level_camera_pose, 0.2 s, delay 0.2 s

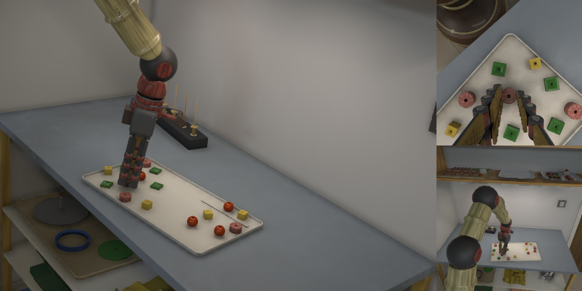R -127 663 1300, -16 99 0, -1 0 100, 24. Base. Camera 691, 5 40 92, 99 -12 0
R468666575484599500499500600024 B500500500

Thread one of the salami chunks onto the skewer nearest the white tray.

R468659576484599500499500600013
